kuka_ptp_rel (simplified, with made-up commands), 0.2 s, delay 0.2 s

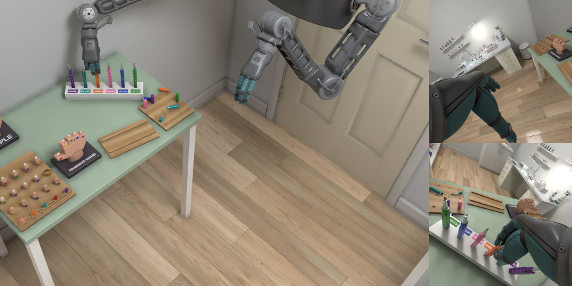R joints 19 56 -8 48 88 -70 -77, 470 -647 890, -8 -6 -99, 79 61 -10, 9, tips 15 34 124, 24 58 126, 6 58 126, -10 40 66. L joints 25 -9 -37 120 -16 -115 29, 460 -3 1138, 0 0 -100, -100 0 0, 96, tips 15 12 123, 21 -106 124, 4 -106 125, -13 -107 122. Torso joints 468. Base. Camera 1612 474 2301, -58 -29 -76, -52 85 7

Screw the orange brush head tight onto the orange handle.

R: PTP_REL {A1 -10.67, A2 2.34, A3 3.63, A4 10.74, A5 -3.59, A6 11.35, A7 24.10}
R: GRIP(0.0)
R: SET_thumb({thumb_x 0.9, thumb_y 6.5, thumb_z -2.1})
R: SET_index({index_x -1.0, index_y -3.3, index_z -1.1})
R: SET_middle({middle_x 0.0, middle_y -3.9, middle_z -1.7})
R: SET_ring({ring_x 0.0, ring_y 0.0, ring_z -3.1})
